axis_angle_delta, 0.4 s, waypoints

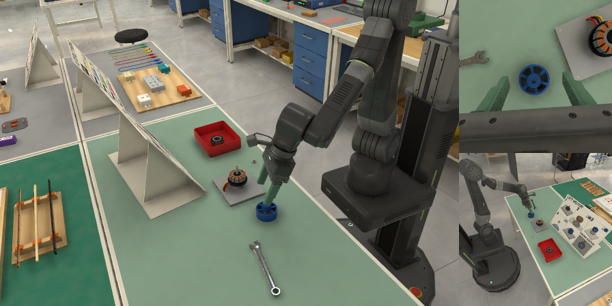R 494 63 89, 33 -10 -94, -26 -97 1, 78. Camera 835 759 749, -28 -78 -56, -92 38 -7

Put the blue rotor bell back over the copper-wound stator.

position: -0.1 0.6 -2.8; rotation: -0.01 -0.20 0.98 18.6
